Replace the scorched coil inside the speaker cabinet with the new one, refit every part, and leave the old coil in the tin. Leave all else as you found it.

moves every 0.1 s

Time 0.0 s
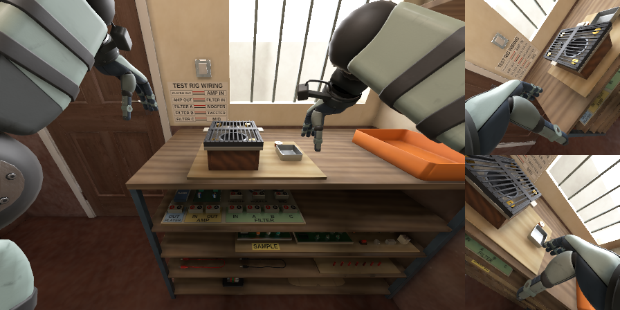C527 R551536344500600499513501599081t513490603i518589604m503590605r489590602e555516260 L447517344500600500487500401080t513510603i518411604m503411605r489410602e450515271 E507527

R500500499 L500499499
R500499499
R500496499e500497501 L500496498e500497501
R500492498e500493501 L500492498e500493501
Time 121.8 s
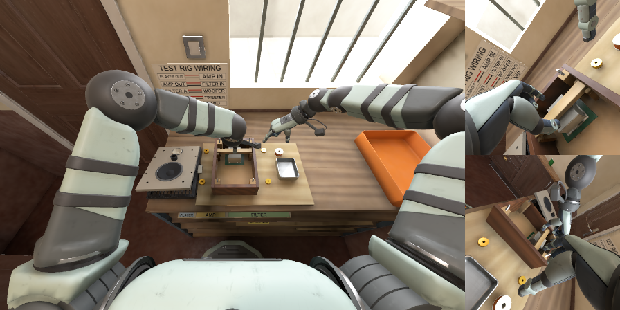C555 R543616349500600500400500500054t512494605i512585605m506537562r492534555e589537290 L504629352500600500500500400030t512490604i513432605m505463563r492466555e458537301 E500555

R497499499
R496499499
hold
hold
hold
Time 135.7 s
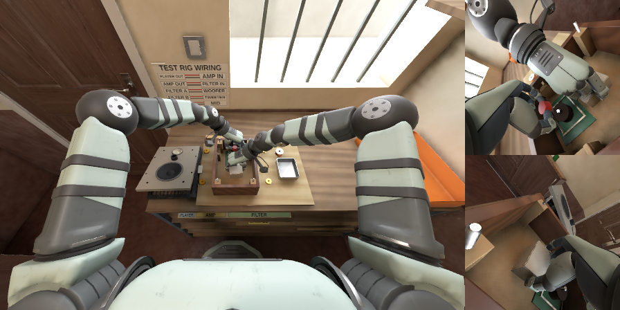C555 R503646333500600500400500500035t510506604i514570605m506538553r491536547e571550304 L505632353500600500400500500009t514476591i516447593m506462552r492464546e443548307 E500555

Rt501499500i500501500 L483462497t499494497i501509495
R500499498t500499500i499501500 L468464495t500495498i500508496r500500501
R500497498t500499500i500501500 L453474494t501496498e465483485
R499497499t500497500i500503500r500500501 L444485492i502507496
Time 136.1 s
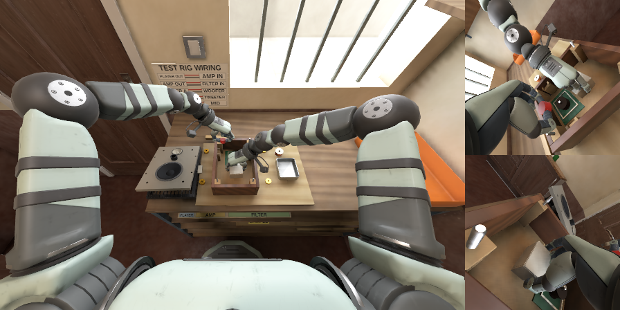C555 R504645333500600500400500500039t510504604i514572605m506538552r491537546e571550304 L490619351500600500400500500009t514477591i515447592m506462552r492464547e432538301 E500555

R499496499t501494500i500507500m500499503r500499503 L441492492t500497498
R499494501i499507500m500498506r501499504 L444493493i501506497m500500501
R500493511t501497500m500498506r501499504 L455494493
R500492522t501499500m500499506r500499505 L467495494
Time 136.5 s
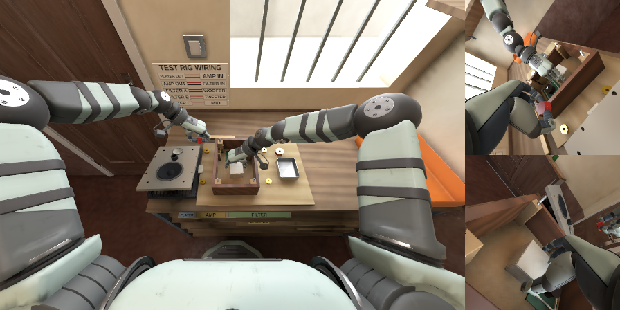C555 R504643336500600500400500500046t511499604i513579605m506536558r492535550e571549304 L468616349500600500400500500009t514477591i515447592m506462553r492464547e419534294 E500555

R501492530t501500500r500499504 L482497497m500501501r500500501
R500491532m500501503r500499504
R500492530
R500493524
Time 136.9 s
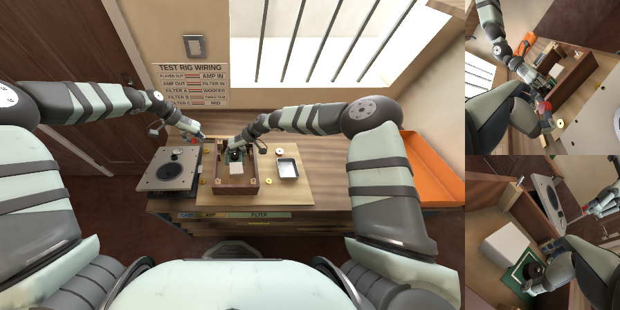C555 R503640349500600500400500500047t512499604i513580605m506537562r491534555e567551306 L465616348500600500400500500009t514477591i515447592m506463554r492464548e417534292 E500555

R501495513 Lt500498499m500500501
R500497503 Lr500501501
hold
hold
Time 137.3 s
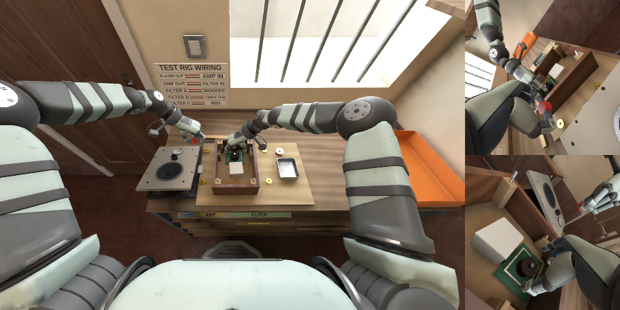C555 R503639352500600500400500500047t512499604i513580605m506537562r491534555e565552306 L465616348500600500400500500009t514477591i515447592m506463555r492465549e417534292 E500555

R500509499t500503500i500499500
R500518499t500506500i500495500
R500519499t500509500i500492500
R501514499t500511500i500490500
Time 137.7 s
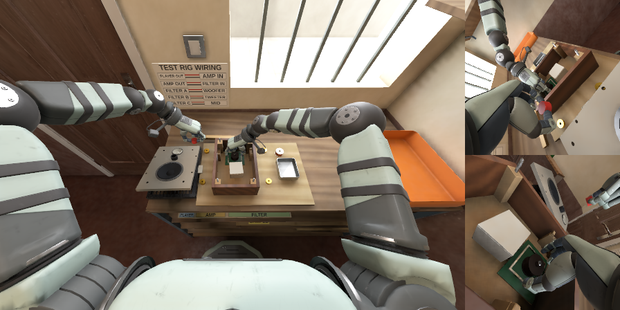C555 R503645352500600500400500500037t512506604i513573605m506537562r491534555e564556307 L465616348500600500400500500009t514477591i515447592m506463555r492465549e417534292 E500555

R501508499t500511500i500489500
Rt500510500i500489500
Rt500509500i500489500
Rt501508500i500495500
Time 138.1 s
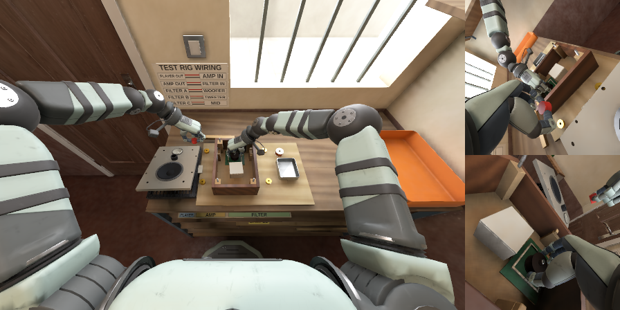C555 R503647352500600500400500500022t512515605i512563606m506537562r491534555e564558308 L465616348500600500400500500009t514477591i515447592m506463555r492465549e417534292 E500555

Rt501500500
Rt501506499i501490498m500500498r500500498
Rt501512497i502484496m500500497
R501499498t501514497r500500498
